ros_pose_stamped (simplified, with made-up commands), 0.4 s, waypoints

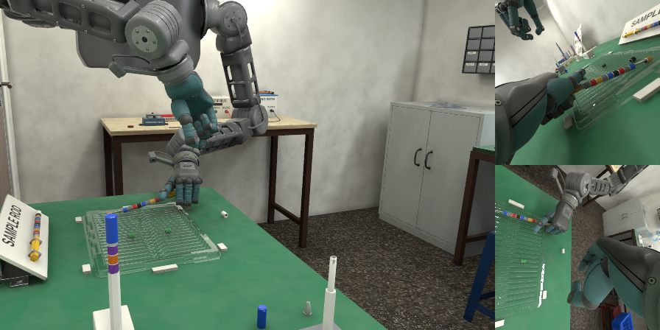R 541 8 175, 37 18 -91, -78 59 -20, 12, tips 17 28 106, 17 66 107, 6 44 74, -10 40 66. L 390 13 -10, 40 -13 -91, -90 12 -42, 0, tips 64 -96 80, 23 -47 56, 5 -45 53, -12 -43 47. Base. Camera 1255 -224 328, -88 40 -23, 41 91 3
right_pose: {position: {x: 0.5406, y: 0.0084, z: 0.1749}, orientation: {x: -0.455, y: 0.866, z: -0.007, w: 0.208}}
right_gripper: {position: 0.0120}
right_thumb: {thumb_x: 0.0174, thumb_y: 0.0280, thumb_z: 0.1058}
right_index: {index_x: 0.0173, index_y: 0.0663, index_z: 0.1074}
right_middle: {middle_x: 0.0060, middle_y: 0.0436, middle_z: 0.0737}
right_ring: {ring_x: -0.0100, ring_y: 0.0404, ring_z: 0.0656}
left_pose: {position: {x: 0.3899, y: 0.0132, z: -0.0105}, orientation: {x: -0.636, y: 0.741, z: -0.183, w: 0.113}}
left_gripper: {position: 0.0000}
left_thumb: {thumb_x: 0.0640, thumb_y: -0.0960, thumb_z: 0.0798}
left_index: {index_x: 0.0230, index_y: -0.0467, index_z: 0.0563}
left_middle: {middle_x: 0.0054, middle_y: -0.0449, middle_z: 0.0531}
left_ring: {ring_x: -0.0121, ring_y: -0.0425, ring_z: 0.0472}
base: {forward: 0.0000, left: 0.0000, turn_left: 0.000}

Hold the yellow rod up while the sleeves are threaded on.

right_pose: {position: {x: 0.5407, y: 0.0086, z: 0.1750}, orientation: {x: -0.455, y: 0.866, z: -0.007, w: 0.208}}
right_gripper: {position: 0.0115}
right_thumb: {thumb_x: 0.0173, thumb_y: 0.0277, thumb_z: 0.1057}
right_index: {index_x: 0.0170, index_y: 0.0660, index_z: 0.1073}
right_middle: {middle_x: 0.0058, middle_y: 0.0430, middle_z: 0.0736}
right_ring: {ring_x: -0.0100, ring_y: 0.0404, ring_z: 0.0657}
left_pose: {position: {x: 0.3895, y: -0.0092, z: 0.0048}, orientation: {x: -0.652, y: 0.700, z: -0.288, w: -0.043}}
left_thumb: {thumb_x: 0.0641, thumb_y: -0.0958, thumb_z: 0.0800}
left_index: {index_x: 0.0232, index_y: -0.0494, index_z: 0.0549}
left_middle: {middle_x: 0.0053, middle_y: -0.0480, middle_z: 0.0520}
left_ring: {ring_x: -0.0124, ring_y: -0.0450, ring_z: 0.0464}
base: {forward: 0.0004, left: 0.0000, turn_left: 0.000}
